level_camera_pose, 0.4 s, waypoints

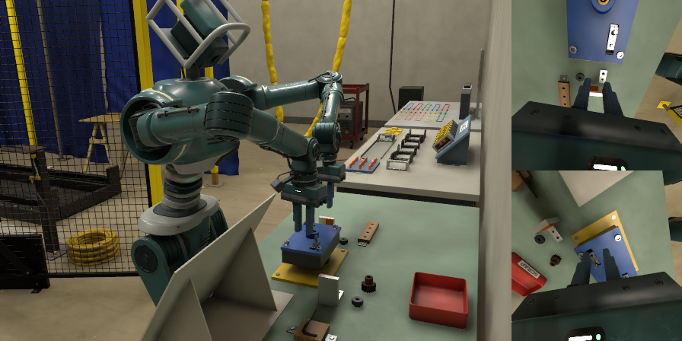R 109 471 1107, 0 100 0, -76 0 65, 23. L 188 471 1293, 0 100 0, -85 0 53, 23. Base. Camera 1434, -1 27 96, 100 3 0
R527618527500600500424500565023 L547618573500600500415500553023 B500500500

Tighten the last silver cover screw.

R524617528499600500401499484023 L549618571500600500404500473023
